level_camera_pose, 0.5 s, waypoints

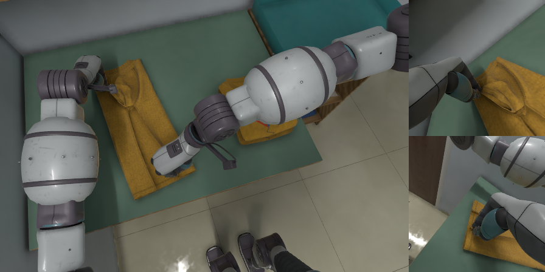R -73 684 169, -3 100 -2, -95 -3 -32, 0, tips 19 47 153, 27 63 155, 6 59 154. L -322 674 453, -6 99 12, 18 13 -98, 0, tips 17 -51 153, 26 -63 155, 6 -61 154. Base. Camera 721, 2 93 38, 100 -2 0
R482671292497600498405497468000t500500500i500500500m500500500 L419669363494599512518513402000t500500500i500500500m500500500 B500500500

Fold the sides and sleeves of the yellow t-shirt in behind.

R480672291497600498405497468001t505527489i501480491m501493496 L418670363494599512518513402000t507472489i502519492m500508495
